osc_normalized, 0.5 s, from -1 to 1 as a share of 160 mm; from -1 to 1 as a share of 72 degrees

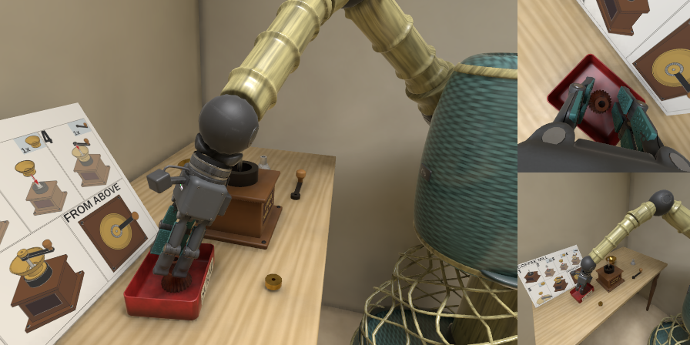R 729 373 61, 38 20 -90, 46 -89 0, 42. Camera 559 778 388, 8 -92 -39, -99 -10 3

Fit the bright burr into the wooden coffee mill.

[0.004, -0.114, 0.428, -0.002, 0.010, -0.043, 0.25]
